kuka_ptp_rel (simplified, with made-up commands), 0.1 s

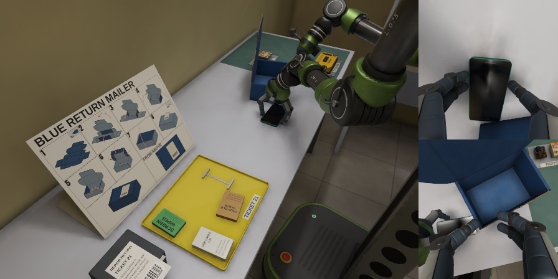R joints 7 -14 116 40 -87 73, 454 -190 155, 42 -3 -91, 7 -100 6, 30, tips 0 -24 146, 12 23 147, -12 23 146. L joints -46 3 79 -37 -62 -113, 421 -50 16, 0 0 -100, 99 16 0, 68, tips 0 43 145, 12 -42 146, -12 -42 146. Torso joints 707. Base. Camera 35 778 667, 49 -57 -66, -75 -66 1

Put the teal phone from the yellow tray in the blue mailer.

R: GRIP(29.6)
L: PTP_REL {A1 0.23, A2 -0.63, A3 0.83, A4 0.05, A5 -0.28, A6 -0.18}
L: GRIP(52.3)
L: SET_thumb({thumb_x 0.0, thumb_y -1.1, thumb_z -0.1})
